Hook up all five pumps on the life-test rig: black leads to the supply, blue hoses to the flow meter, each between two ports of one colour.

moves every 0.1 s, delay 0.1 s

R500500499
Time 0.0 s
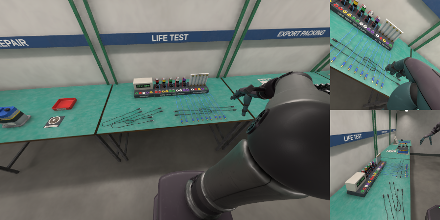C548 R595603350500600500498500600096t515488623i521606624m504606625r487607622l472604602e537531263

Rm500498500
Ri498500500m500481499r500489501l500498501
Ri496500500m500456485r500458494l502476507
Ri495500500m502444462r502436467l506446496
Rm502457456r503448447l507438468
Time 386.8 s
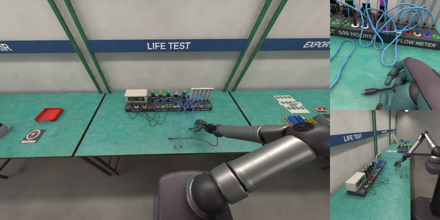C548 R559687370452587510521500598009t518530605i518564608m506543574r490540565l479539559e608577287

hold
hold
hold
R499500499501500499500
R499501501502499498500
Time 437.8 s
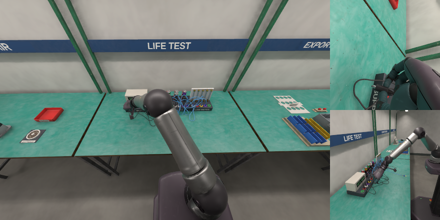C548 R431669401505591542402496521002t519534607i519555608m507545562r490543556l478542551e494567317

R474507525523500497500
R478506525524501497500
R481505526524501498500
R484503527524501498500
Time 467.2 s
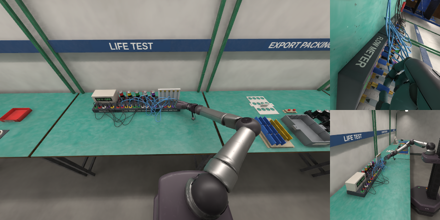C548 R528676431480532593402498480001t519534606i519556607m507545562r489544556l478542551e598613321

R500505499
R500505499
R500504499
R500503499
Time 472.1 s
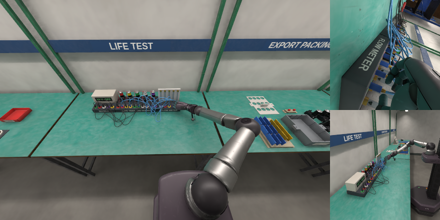C548 R528678430480532593402498480011t517529606i517566608m507544574r490541566l478539559e598614321

R501485469e520492477
R501481461e523490472
R501476457e524488468
R500472456
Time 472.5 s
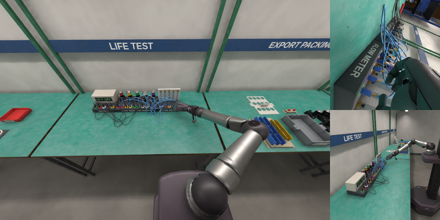C548 R528674422480532593402498480011t517529606i517566608m507544574r490541566l478539559e604611314

R500470458
R500471463
R500480475
R500490487
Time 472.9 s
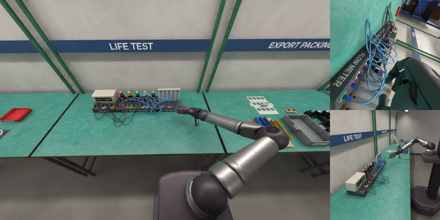C548 R528664407480532593402498480011t517529606i517566608m507544574r490541566l478539559e611605302

hold
hold
hold
R500491489
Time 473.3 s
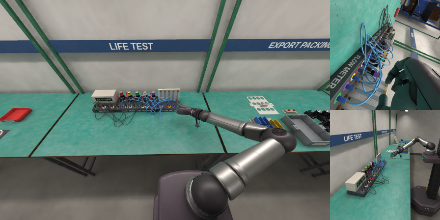C548 R528662404480532593402498480011t517529606i517566608m507544574r490541566l478539559e612603300

R500482478
R500471468
R500464465
R500459465e504467465
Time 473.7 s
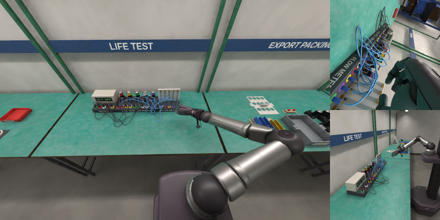C548 R528657399480532593402498480011t517529606i517566608m507544574r490541566l478539559e613599294

R500457467e500464465
R500460471e497465467
R500465476
R500472482
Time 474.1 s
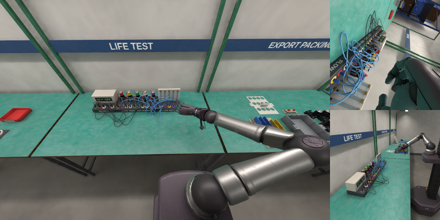C548 R528642387480532593402498480011t517529606i517566608m507544574r490541566l478539559e614587282

R500479487
R499488492
R500494496
hold
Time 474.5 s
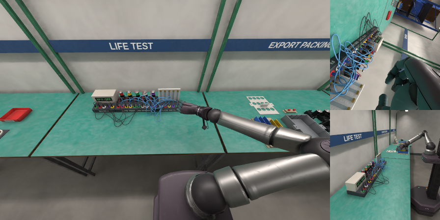C548 R528634382480532593402498480011t517529606i517566608m507544574r490541566l478539559e612579276

hold
hold
hold
hold
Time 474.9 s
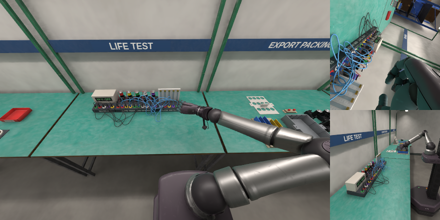C548 R528634382480532593402498480011t517529606i517566608m507544574r490541566l478539559e612578276

hold
hold
hold
hold
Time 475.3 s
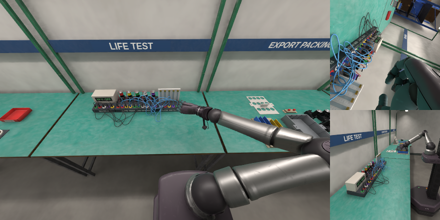C548 R528634382480532593402498480011t517529606i517566608m507544574r490541566l478539559e612578276

done
